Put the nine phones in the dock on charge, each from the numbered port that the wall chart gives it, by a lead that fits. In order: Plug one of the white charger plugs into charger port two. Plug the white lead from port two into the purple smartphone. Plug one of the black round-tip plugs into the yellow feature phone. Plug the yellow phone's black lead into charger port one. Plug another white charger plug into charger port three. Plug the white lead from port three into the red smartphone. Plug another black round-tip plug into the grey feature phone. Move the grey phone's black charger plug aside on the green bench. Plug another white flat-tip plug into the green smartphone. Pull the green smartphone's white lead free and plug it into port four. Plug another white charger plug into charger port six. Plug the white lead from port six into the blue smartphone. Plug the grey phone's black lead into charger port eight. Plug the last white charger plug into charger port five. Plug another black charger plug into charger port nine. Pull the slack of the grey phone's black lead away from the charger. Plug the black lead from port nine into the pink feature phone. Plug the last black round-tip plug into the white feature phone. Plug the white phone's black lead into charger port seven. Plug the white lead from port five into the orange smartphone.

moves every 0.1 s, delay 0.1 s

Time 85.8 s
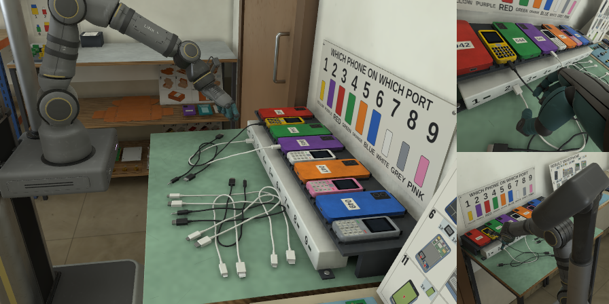C527 R500608500523592530565508424015t514520590i514559591m506536562e399531493

R480501503504482504500
R476501504502480502500
R474502504498479497500
R478506505495482493500
R485513506493487491500
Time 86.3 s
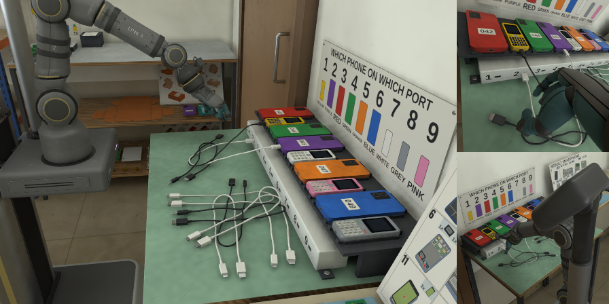C527 R490609502515592535582508443015t514520590i514559591m506536562e391529489

R492516507495492493500
R497512506
R499506504499498498500
R500502501
hold
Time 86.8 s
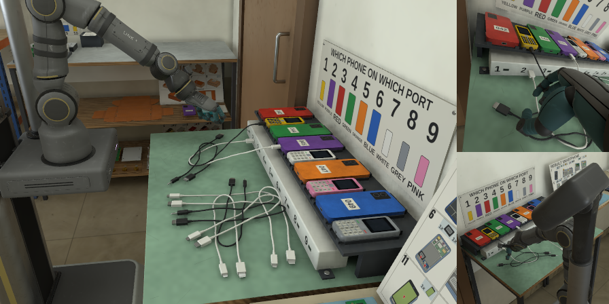C527 R488613504519593532586500449015t514520590i514559591m506536562e390529489

hold
hold
R504510505500499500500
R508521511500498500500
R512531516500497500500
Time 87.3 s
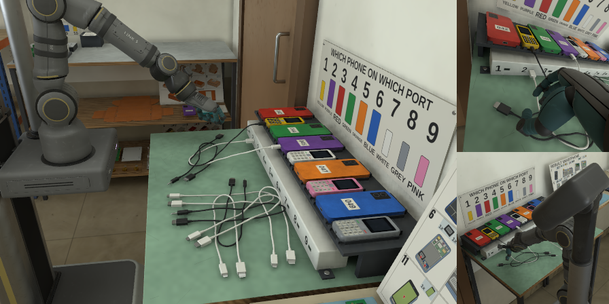C527 R489616505519593532587500450015t514520590i514559591m506536562e392529490

R512534517
R510529513501498500500
R506523508
R503518503500499500500
R502514501
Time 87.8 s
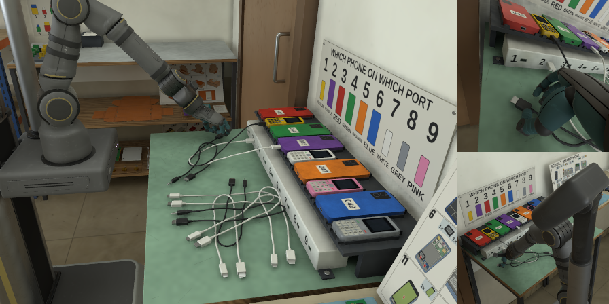C527 R492626510518593533588500452015t514520590i514559591m506536562e402532494

R501509500
R501505500
hold
Rt500502500i500498500
Rt500505500i500496500
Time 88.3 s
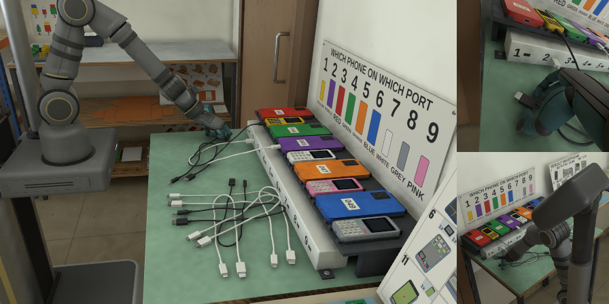C527 R493630510518593533588500453015t514520590i514559591m506536562e404533496

Ri500496500
Ri500495500
Ri500495500
Rt500502500i500495500
Rt500502500i500495500
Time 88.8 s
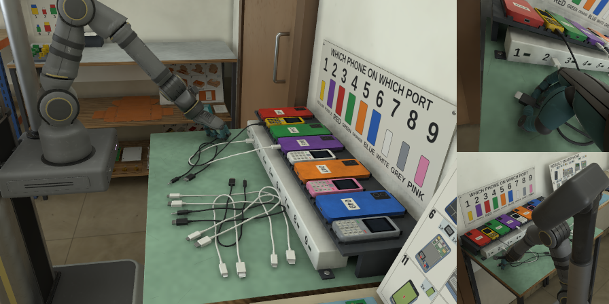C527 R493630510518593533588500453007t515525590i515552592m506536562e404533496

Rt500499500i500499500
Rt500501499i500498499m500500499
Rt500502499i500497498m500500497
Rt500503499
Rt500503499m500500497
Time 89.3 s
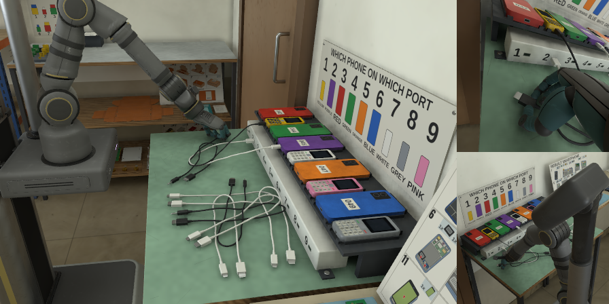C527 R493630510518593533588500453006t515525590i515550591m506536560e404533496

Rt500502500i500498500m500500497
hold
hold
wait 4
R501501500
hold
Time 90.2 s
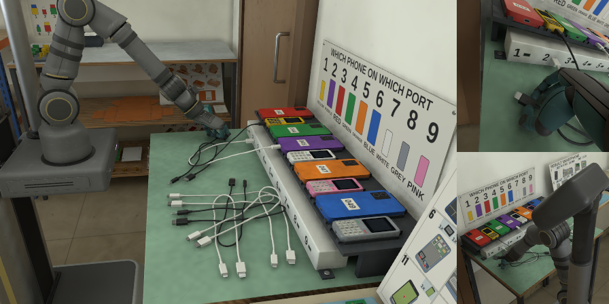C527 R493630510518593533588500453006t515525590i515550592m506536557e404533496

hold
hold
R501491500t501503499i501496498
R501480500t500506498i501494497m500501500
R501471499501500501500t501508496i502492495m500501499
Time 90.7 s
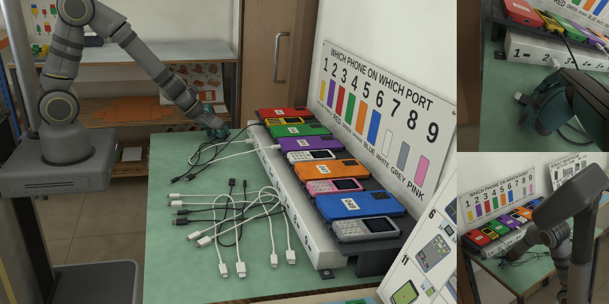C527 R493627510518593533588500453005t515525590i515550592m506537557e403532495

R501469498502500503500t500505498i501495497m500500498
R501469499503499505500m500500498
R501470500504500507500t500504499i500496498m500500498
R501468501505504508500m500501498
R502471501506509509500
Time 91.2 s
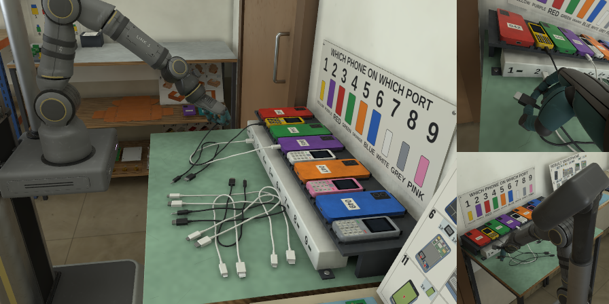C527 R493615510513593536587507451006t515526590i515550592m506537554e397530490

R503479501506515508500
R504489500505519506500
R504496499502519503500
R504499499499516499500
R503499499497514497500
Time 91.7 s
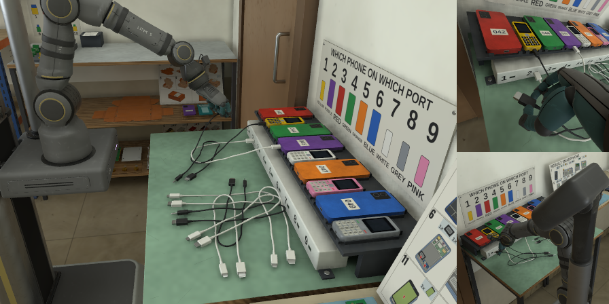C527 R494609510515591538573516434006t515526590i515550592m506538553e397530491

R503499499496514496500
R503500499496514497500
R503500499495514497500
R503500499495513497500
R503499499495513497500
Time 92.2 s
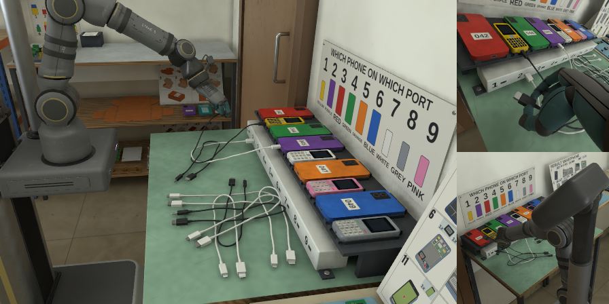C527 R496609509525593528559508420006t515526590i515550592m506538553e399531493

R503499499496513497500
R503500499496513497500
R503500500495513497500
R503500500495515498500
R504500499497518499500
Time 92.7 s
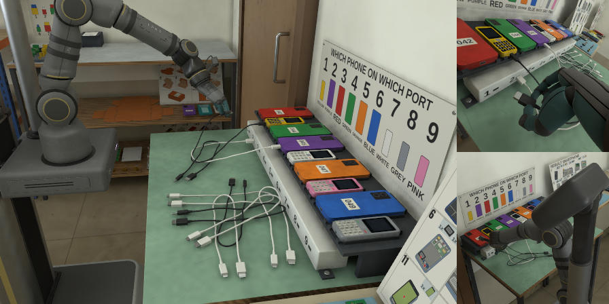C527 R497609509533593517543501410006t515526590i515550592m506538553e403532496

R506502499498521499500
R508507499499521500500
R510515500499519500500
R513525501500513500500t501504498
R515533502t501505498i501495498
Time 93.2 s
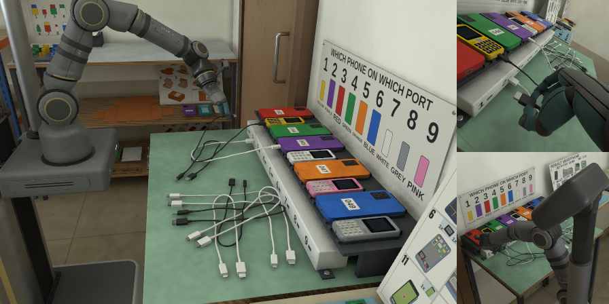C527 R500613509537593506518499402006t515526590i515550592m506538553e412537501

R515536502
R513532502
R509522501
hold
hold
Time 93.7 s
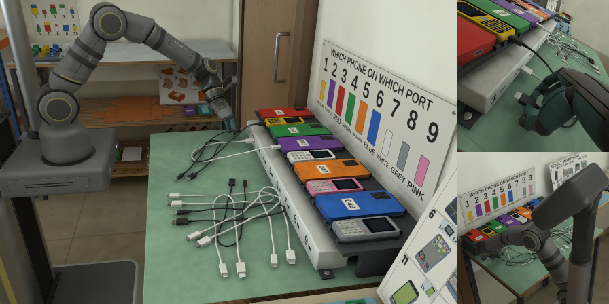C527 R505625509537593505516499401006t515526590i515550592m506538553e420543504

hold
hold
hold
R500499499
R500498499
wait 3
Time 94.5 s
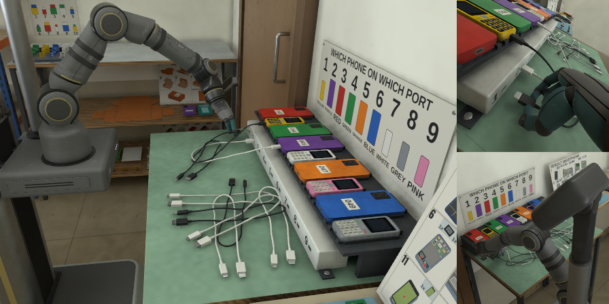C527 R505625509537593505516499401006t515526590i515550592m506538553e420542504

R507500500499499499500
R512501501498499499500
R515501502498499499500
R513501502
R510500502499499499500
R508500501
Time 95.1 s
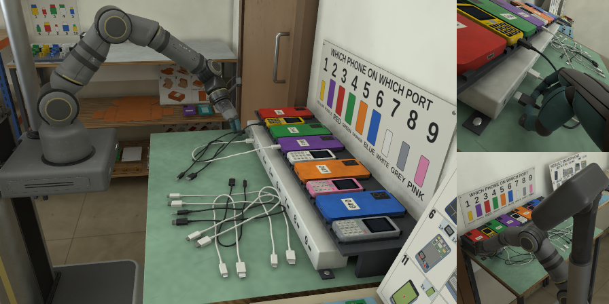C527 R510625510538593504517497401006t515526590i515550592m506538553e423545505

hold
Ri501495497
Rt501506498i501494497
Rt501507498i501493496
Rt502508497i502492495
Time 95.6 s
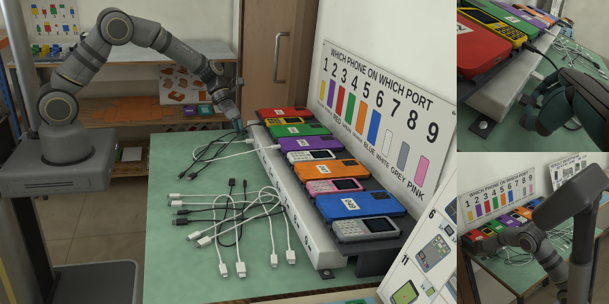C527 R511625510538592503517496402006t514526590i515550592m506538553e423546506

Rt502509497i502491495
R502501500t503515492i503485490
R503501501t503522487i504480485
R504501502t504522487
R505501503t504523487i505478484
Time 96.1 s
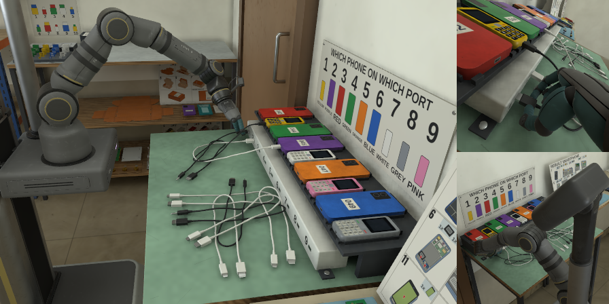C527 R511625510538592503517496402005t514526590i516550592m506538553e424546506

R506501503t504523486
R507501504
R508500504
R508500503
R509500503
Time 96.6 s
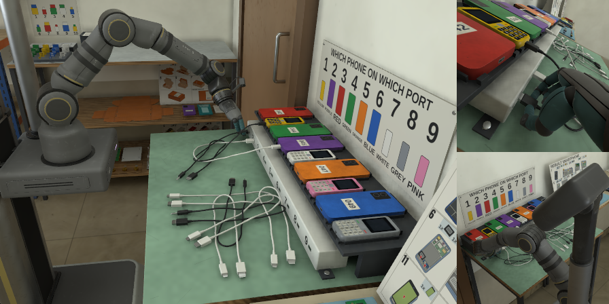C527 R512625511538592503517496402005t513527590i515551592m506538553e425547506

R509500502
R509500502
hold
hold
hold
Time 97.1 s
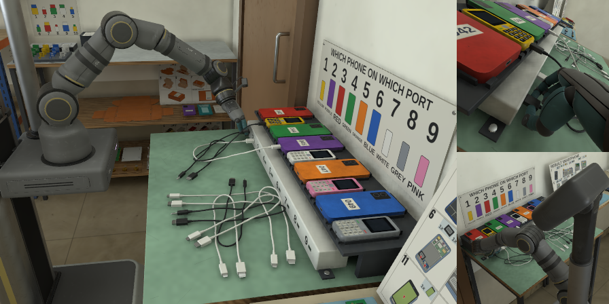C527 R514625511538592503517496402004t512528590i515550592m506538553e426548507

R504498502t507518490i505481487
Rt507516492i504483489
Rt506514493i503485490
R504498501t506513493i503486491
R503498500t505512494i503487492
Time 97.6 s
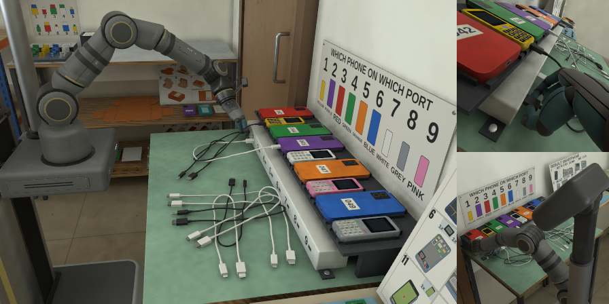C527 R514625511538592503517496402004t513528590i515550592m506538553e426548507

R501498500t505511495
R499499499i503488493
R498499499t505511495
hold
Rt503511495
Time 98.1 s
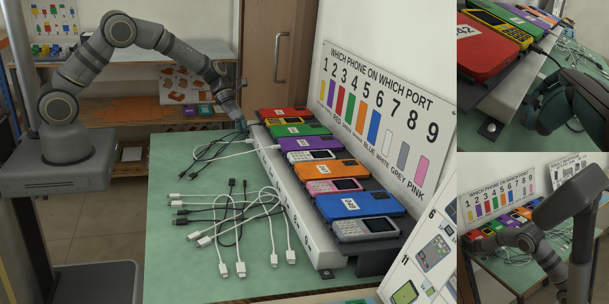C527 R513625511538592503518496402005t515527590i515550592m506538553e425547506

Rt503510495
Ri502489493
Ri502489494
hold
Rt501505498i501494497
Rt499500500i500499500
Rt500499500i500501500
Rt501499500i500502500
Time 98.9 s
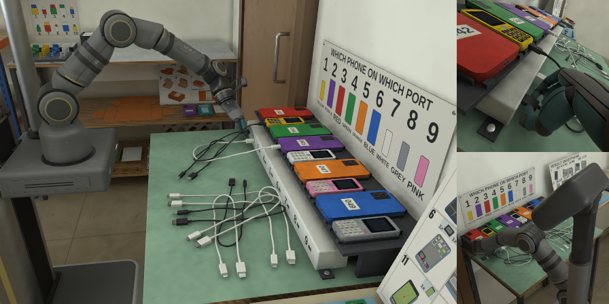C527 R513625511538592503518496402007t514525591i515551592m506538553e425547506

Rt501498499i500502499
Rt500497500i500502499
Rt499493501i499508499m500499503
Rt499496500i499507500m500499506
Ri499504500m500499506
Rm500500505
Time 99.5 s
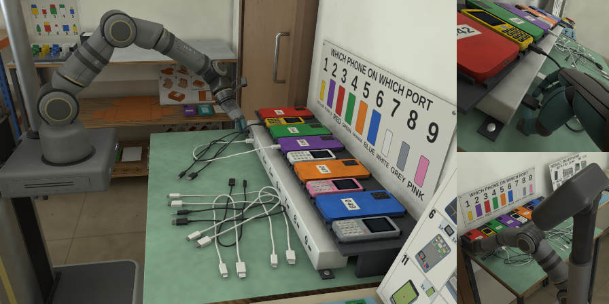C527 R513625511538592503518496402016t514519590i514559591m506537557e425547506

Rm500500504
hold
R496495499
R490486498
R480478497
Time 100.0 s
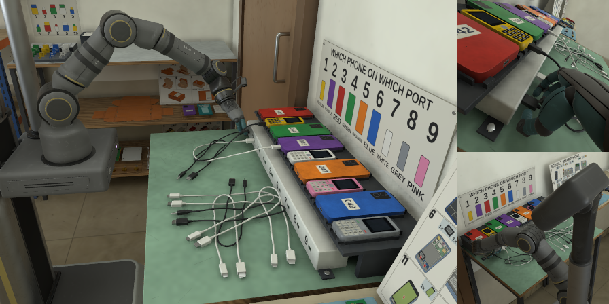C527 R513625511538592503518496402016t514519590i514559591m506537562e424546506

R468473495
R457473493
R450474491
R447476490
R447477490
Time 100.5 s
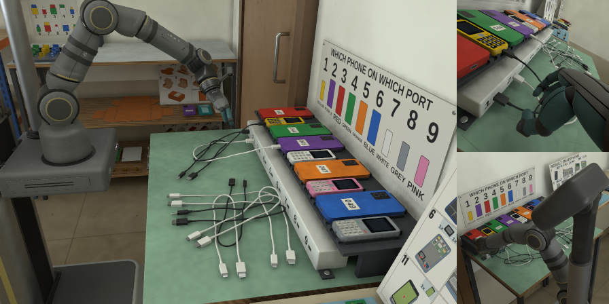C527 R498614509539592504518496402016t514519590i514559591m506537562e409535501

R451479491
R458482492
R469487494
R482493496
hold
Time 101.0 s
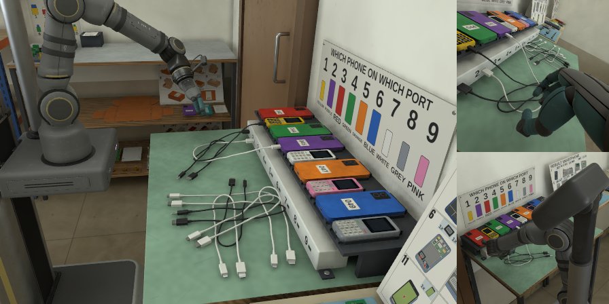C527 R480607506539592504518496402016t514519590i514559591m506537562e394530494

hold
hold
hold
R501497499
R501492499e500492500
R501483499e500484500
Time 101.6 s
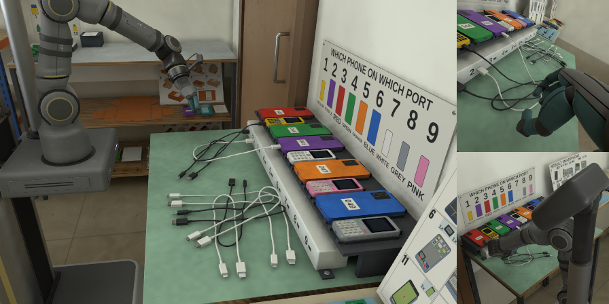C527 R479606505538592503517496402016t514519590i514559591m506537562e393529494

R501475500e500476500
R500468500e498473499
R500468500e498472499
R500470499e499472499
R501472499e500472500
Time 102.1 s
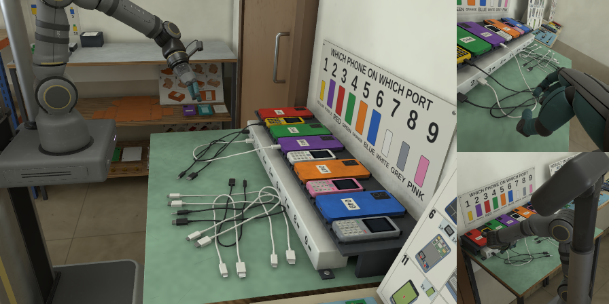C527 R479594505538592503518496402016t514519590i514559591m506537562e393519493

R501472499e500472500
R501472500e500472500
R500474500e501473500
R500480499e503474501
hold
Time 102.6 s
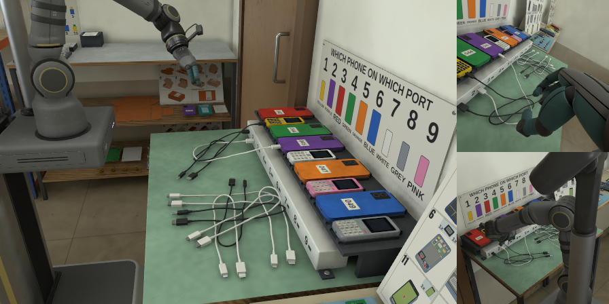C527 R479583505538592503517496402016t514519590i514559591m506537562e393508493

hold
hold
R501499500
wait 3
B500497500
B501490500
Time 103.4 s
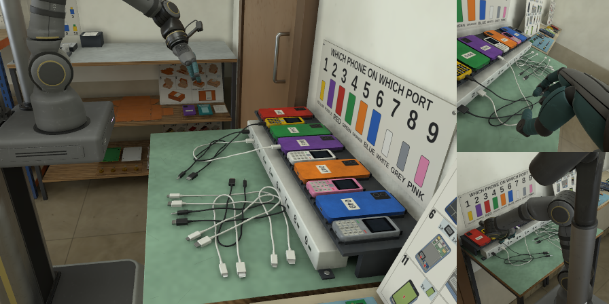C527 R479582505538592503517496402016t514519590i514559591m506537562e394506493

B502481500
B503471500
B504462500
B504453500
B505446500
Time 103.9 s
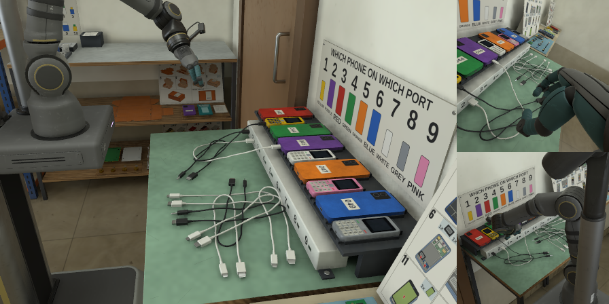C527 R483582492538592503517496402016t514519590i514559591m506537562e398506477

B506441500
B506436500
B506432500
B507430500
B507430500
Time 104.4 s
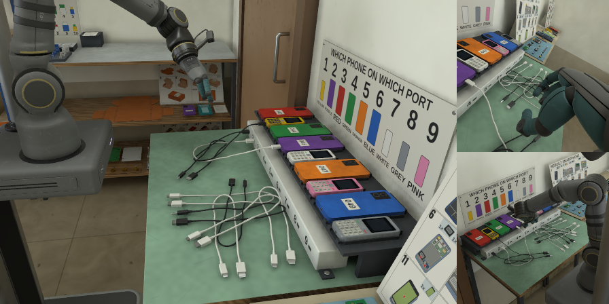C527 R491582459538592503517496402016t514519590i514559591m506537562e407506444

B507431500
B506433500
B506437500
B505442500
B505449500
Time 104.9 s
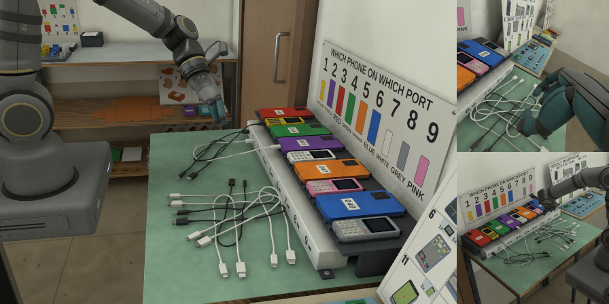C527 R501582425538592504517497402016t514519590i514559591m506537562e416506410

B504456500
B504464500
B503474500
B502484500
B500493500
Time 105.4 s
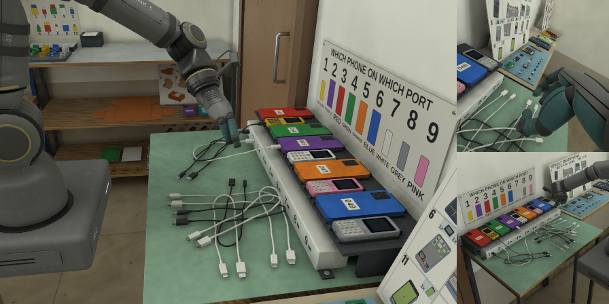C527 R506582405538592504518497402016t514519590i514559591m506537562e420506394

hold
hold
hold
hold
hold
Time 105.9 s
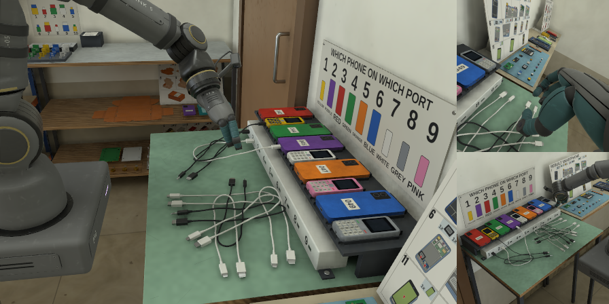C527 R506582405538592503517496402016t514519590i514559591m506537562e420506393

hold
R501501500
R500504503502499502500
R500509508504496504500
R500516515508493507500
R500523522512489509500
R501529531517486511500
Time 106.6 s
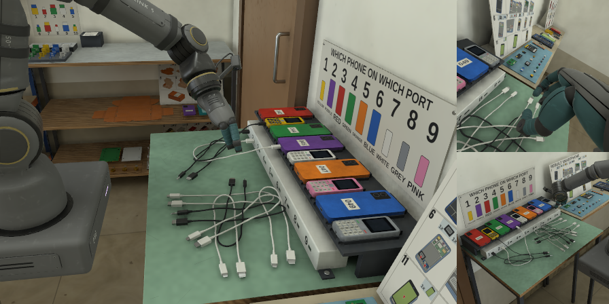C527 R505586409534594510522502403016t514519590i514559591m506537562e422506394

R502532539521483511500
R504531547526480510500
R508527554529479506500
R514520557532478500500
R523511556533480493500
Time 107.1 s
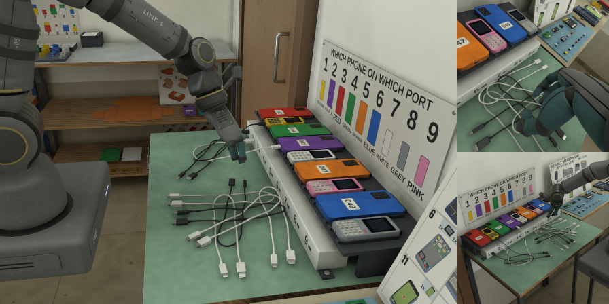C527 R506598428514588545543536417016t514519590i514559591m506537562e428507395

R534501549533483484500
R547491537530489475500e524508497
R558483519524497468500
R567479494515507462500e526511496
R571479469505517460500e528514494
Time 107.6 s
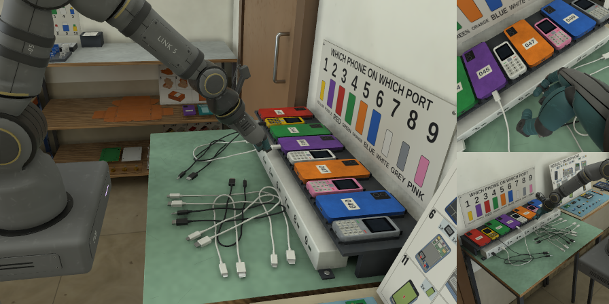C527 R523596446521558579569548446016t514519590i514559591m506537562e438511395

R572483446495528462500e531517494
R566492430486537469500e535522496
R553505417479545479500e537526498
R536513408479552490500e536528498
R519510404489561497500e532527497
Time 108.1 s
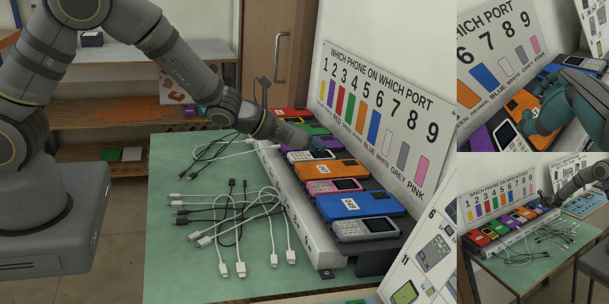C527 R551591422573544552554510416016t514520590i514559591m506537562e451519393

R502502407504567499500e527524494
R485500415515571500500e522521492
R469504429520571503500e519520491
R455511446522568507500e517519490
R447515465522563512500e515518490
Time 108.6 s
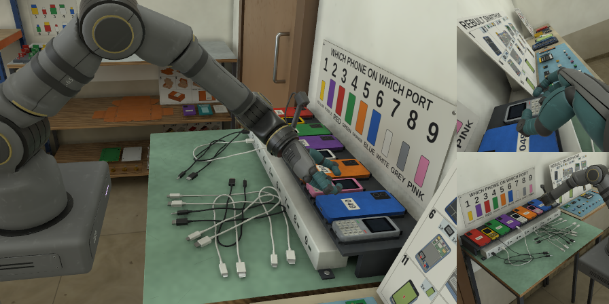C527 R549593385586545477466519408016t514520590i514559591m506537562e460528390

R443516483522557517500e514518490
R444513498523550520500
R448508510523543522500
R455503516522537522500
R462498519521530521500
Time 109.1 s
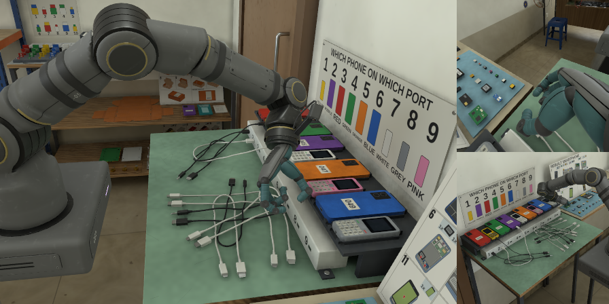C527 R526599379540574446410522463016t514520590i514559591m506537562e464533386

R469495520519524519500
R476492518516519517500
R482492515513514514500
R488493511510510510500
R493496507507506506500
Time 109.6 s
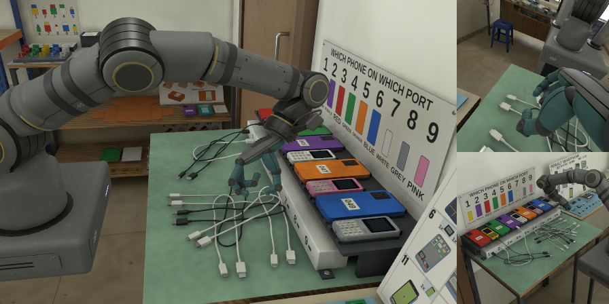C527 R513598387505591459400504495016t514520590i514559591m506537562e466537383

R496497503
hold
hold
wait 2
R500500498
R500500497 B500502500
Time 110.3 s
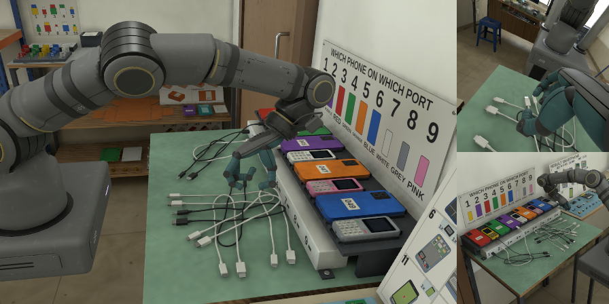C527 R512597389500593463400500499016t514520590i514559591m506537562e467538383

R500500494 B501504500
R500500493 B501507500
R501500490 B501509500
R501499488 B501510500
R500499485 B502511500
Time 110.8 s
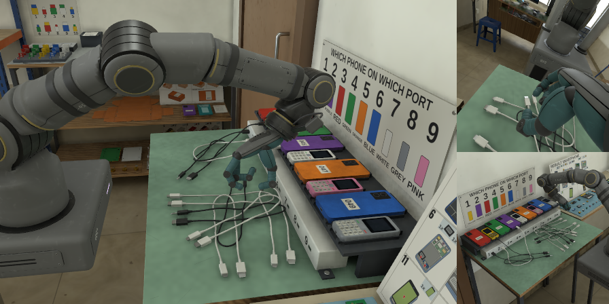C527 R512597389500593463400500499016t514520590i514559591m506537562e466537385

R500500483 B502513500
R500500482 B502514500
R500500481 B502515500
R501499479 B502516500
R501500479 B502516500
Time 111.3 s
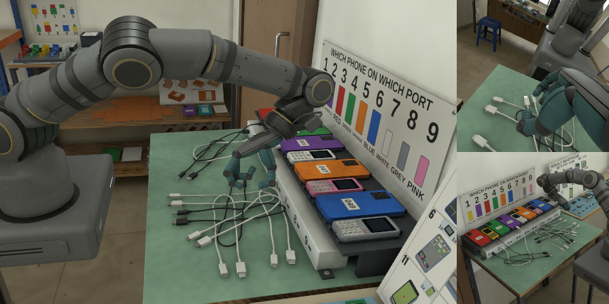C527 R512597389500593463400500499016t514520590i514559591m506537562e465536390

R500499479 B503516500
R500500478 B503516500
R501500479 B502516500
R500500480 B502515500
R500499481 B502514500
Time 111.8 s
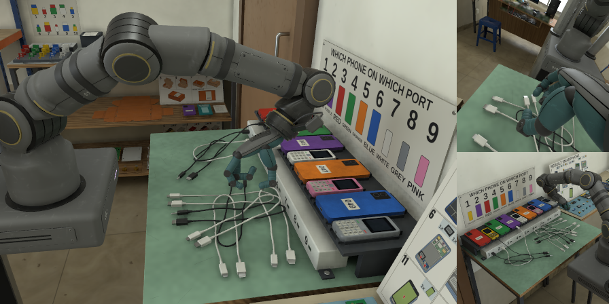C527 R512597389500593463400500499016t514520590i514559591m506537562e464536395

R501499483 B502512500
R501499485 B501511500
R500500486 B501510500
R500500489 B501508500
R500500491 B501506500
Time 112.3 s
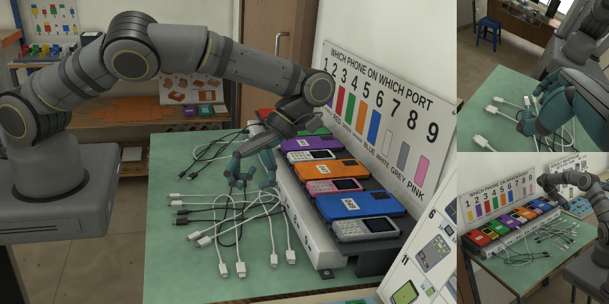C527 R512597389500593463400500499016t514520590i514559591m506537562e463536398

hold
R500499496
R498499496 B502501500
R496499495 B505503500
R493500494 B507505500
